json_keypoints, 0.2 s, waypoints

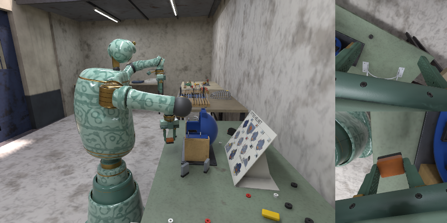R 363 -34 870, 0 0 -100, 100 2 0, 45. L 354 338 1115, 0 0 -100, 0 100 0, 110. Base. Camera 195 -1097 1327, 14 96 -26, 99 -15 -2
{"right": {"points": [363.5, -33.4, 990.0, 330.9, -34.6, 870.1, 395.6, -33.3, 870.0]}, "left": {"points": [353.9, 338.3, 1235.2, 353.8, 403.4, 1115.3, 353.9, 273.4, 1115.2]}, "base": [0.0, 0.0, 0.000]}

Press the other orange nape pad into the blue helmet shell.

{"right": {"points": [498.5, -11.0, 983.3, 472.2, -6.1, 863.2, 526.1, -16.6, 863.5]}, "left": {"points": [354.0, 338.2, 1235.5, 353.9, 403.1, 1115.4, 354.1, 273.1, 1115.5]}, "base": [-0.6, -0.2, 0.000]}
